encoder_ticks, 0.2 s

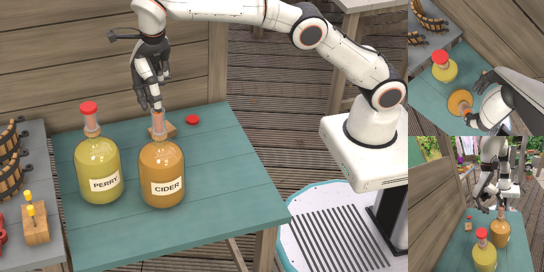R joints 3 43 38 -48 120 34, 747 -22 323, -9 49 -87, 15 -85 -50, 65, tips 21 23 176, 34 110 178, 9 110 178, -14 57 94, -31 56 85. Torso joints 410. Camera 908 1170 1266, -19 -72 -66, -97 25 0
2087,2534,2482,1503,3418,2440,65,21,23,176,34,110,178,9,110,178,-14,57,94,-31,56,85,410

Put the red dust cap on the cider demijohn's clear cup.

2086,2527,2466,1454,3457,2429,66,21,22,177,34,110,178,9,110,178,-14,58,93,-30,56,85,410
